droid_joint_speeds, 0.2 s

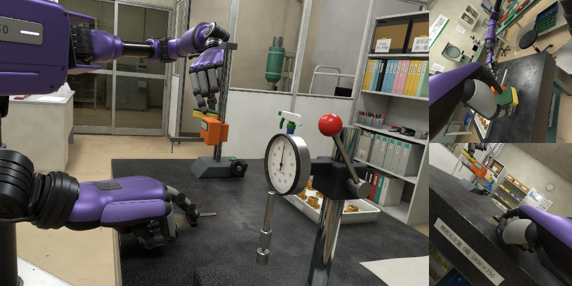R joints 73 46 -86 95 108 -17 -37, 829 -111 -27, 23 42 -88, 43 76 48, 0, tips 57 137 165, 50 192 212, 10 70 112, -17 66 103, -39 66 96. L joints 109 83 -94 115 122 -61 -62, 631 456 209, 30 -6 -95, -8 99 -9, 27, tips 26 -44 218, 26 -119 220, 11 -76 127, -17 -71 114, -37 -69 103. Torso joints 409. Camera 1171 -622 360, -41 88 -23, 89 44 10

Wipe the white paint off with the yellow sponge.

[0.00, -0.01, 0.00, 0.00, -0.01, 0.00, 0.01, 1.00, 0.000, 0.000, 0.000, 0.000, 0.000, 0.000, 0.000, 0.000, 0.000, 0.000, 0.000, 0.000, 0.000, 0.000, 0.000, -0.26, -0.11, -0.06, -0.55, 0.16, 0.02, -0.60, 0.93, 0.000, 0.000, 0.000, 0.000, 0.000, 0.000, 0.000, 0.000, 0.000, 0.000, 0.000, 0.000, 0.000, 0.000, 0.000, 0.000]
